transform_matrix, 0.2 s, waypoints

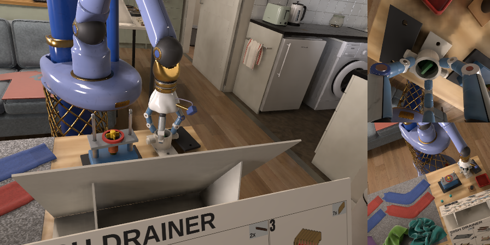R 488 27 854, -1 4 -100, -20 -98 -3, 50, tips 0 -37 146, 27 15 146, -27 15 146. Base. Camera 980 -381 1285, -61 61 -52, 65 75 12
matrix: 0.979 -0.205 -0.012 0.488 -0.204 -0.978 0.035 0.027 -0.019 -0.032 -0.999 0.854; gripper: 0.050; thumb: 0.000 -0.037 0.146; index: 0.027 0.015 0.146; middle: -0.027 0.015 0.146
base: 0.000 0.000 0.000

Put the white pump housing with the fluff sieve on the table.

matrix: 0.979 -0.203 -0.009 0.488 -0.202 -0.979 0.036 0.027 -0.016 -0.033 -0.999 0.853; gripper: 0.035; thumb: 0.000 -0.029 0.144; index: 0.014 0.008 0.141; middle: -0.015 0.009 0.142
